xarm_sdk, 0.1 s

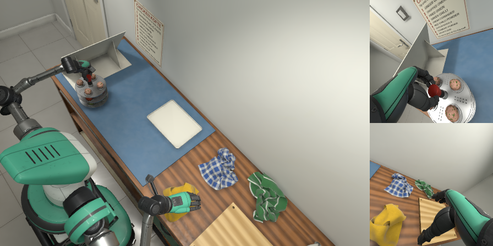R 378 -388 304, 21 -11 -97, 88 -41 24, 96, tips 15 -12 123, 21 106 124, 4 106 125, -13 107 122, -28 104 102. L 439 487 221, 1 -1 -100, -74 -67 0, 29, tips 16 -25 124, 23 -69 125, 6 -68 125, -10 -40 64, -21 -39 58. Base. Camera 116 -484 1354, 42 31 -85, 74 -66 13
right.set_servo_cartesian([378.3, -387.5, 303.8, 166.3, 0.3, 65.0])
right.set_gripper_position(850)
right.move_thumb(15.0, -12.0, 123.1)
right.move_index(21.1, 105.7, 124.2)
right.move_middle(4.0, 106.2, 125.3)
right.move_ring(-12.5, 106.7, 121.6)
right.move_little(-28.1, 104.4, 102.2)
left.set_servo_cartesian([438.8, 487.4, 220.5, -179.7, -0.7, -48.1])
left.set_gripper_position(253)
left.move_thumb(16.3, -24.9, 124.2)
left.move_index(23.5, -68.7, 125.1)
left.move_middle(6.5, -68.2, 124.9)
left.move_ring(-10.0, -40.2, 64.0)
left.move_little(-21.3, -39.3, 57.9)
base.move(0.0, 0.0, 0.0)

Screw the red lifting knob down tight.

right.set_servo_cartesian([378.2, -387.3, 303.9, 166.3, 0.3, 65.0])
right.move_thumb(14.9, -11.9, 123.1)
left.set_servo_cartesian([439.2, 488.0, 220.7, -179.8, -0.7, -70.2])
left.set_gripper_position(113)
left.move_thumb(16.3, -37.4, 121.5)
left.move_index(23.1, -62.7, 124.2)
left.move_middle(5.5, -62.8, 123.4)
left.move_ring(-10.0, -40.2, 61.1)
left.move_little(-20.5, -39.3, 56.7)
base.move(0.0, 0.1, 0.0)
